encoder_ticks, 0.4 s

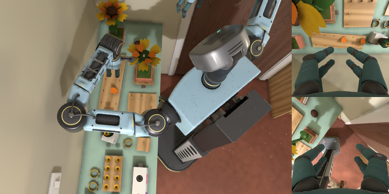R joints 127 64 -107 118 -69 97 -36, 397 -245 354, 1 0 -100, -1 -100 0, 74, tips 19 -45 131, 19 45 131, -19 45 131, -19 -45 131. L joints 108 55 -102 122 97 -90 24, 401 191 265, 3 6 -100, -74 67 2, 30, tips 19 23 131, 19 -23 131, -19 -22 131, -19 23 131. Torso joints 758. Base. Camera -39 364 1284, 23 -19 -95, -63 -78 0
3490,2777,833,3394,1262,3147,1638,74,19,-45,131,19,45,131,-19,45,131,-19,-45,131,3273,2671,892,3442,3149,1029,2323,30,19,23,131,19,-23,131,-19,-22,131,-19,23,131,758,0,0,2048

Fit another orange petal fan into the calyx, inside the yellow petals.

3490,2776,833,3393,1262,3148,1638,75,19,-46,131,19,46,131,-19,46,131,-19,-46,131,3142,2749,778,3430,2953,1179,2241,30,19,23,131,19,-23,131,-19,-22,131,-19,23,131,758,0,0,2048
